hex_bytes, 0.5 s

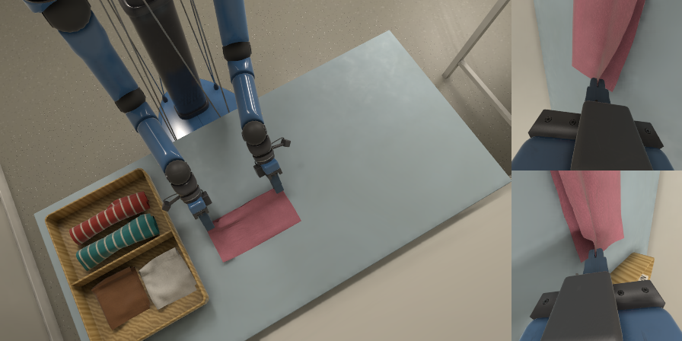R -210 1281 232, 33 73 -59, 35 -68 -64, 2. L 21 1280 357, 33 73 -59, -36 68 64, 2. Base. Camera 1318, -4 95 31, 100 4 0

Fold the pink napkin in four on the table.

80177F8718298017FDFFF7FF87F86F7E77FE801FC7800800800
